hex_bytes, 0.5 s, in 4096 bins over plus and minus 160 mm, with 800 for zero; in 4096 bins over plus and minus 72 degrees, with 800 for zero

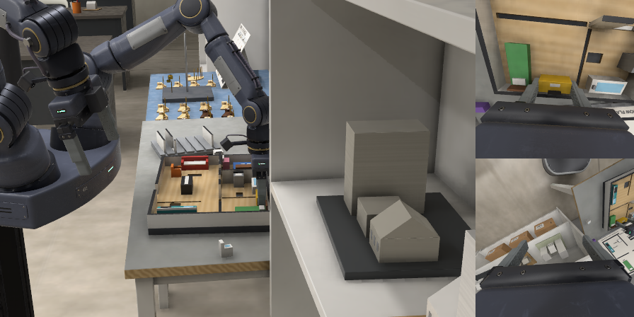R -252 371 1118, 23 96 15, 24 -21 95, 110. L 48 658 1591, 0 100 0, -2 0 100, 59. Base. Camera 709, -1 33 94, 100 2 0

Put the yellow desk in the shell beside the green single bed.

80080080080080080000080480A8277FD80A7FD5D8800800800
